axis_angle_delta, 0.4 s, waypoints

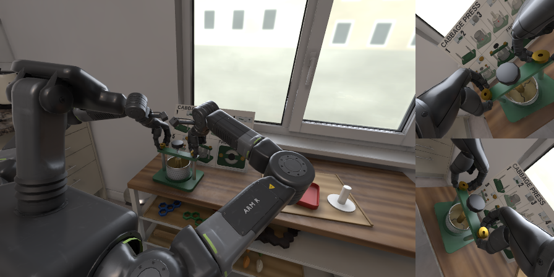R 584 -47 156, 0 -1 -100, 78 63 -1, 30, tips 16 24 125, 24 69 125, 7 70 126, -9 42 57, -22 42 51. L 585 109 156, 0 1 -100, -100 5 0, 30, tips 15 -24 124, 24 -69 126, 6 -70 125, -10 -41 57, -22 -41 51. Base. Camera -25 -341 539, 84 33 -43, 38 -93 3

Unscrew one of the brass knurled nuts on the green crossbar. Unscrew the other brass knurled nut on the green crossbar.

right position: 0.0 0.0 0.0; rotation: 0.00 0.00 -1.00 46.9; gripper: 3.6; thumb: 0.0 -0.3 0.0; index: -0.1 0.3 0.0; middle: 0.0 0.2 0.0; ring: -0.1 -0.2 0.5; little: 0.1 -0.3 0.5
left position: 0.1 0.1 0.0; rotation: -0.01 0.00 -1.00 47.1; gripper: 3.5; thumb: 0.0 0.3 0.0; index: 0.0 -0.3 0.0; middle: 0.0 -0.2 0.0; ring: 0.0 0.1 0.5; little: 0.0 0.1 0.7
base: 0.0 0.0 0.0
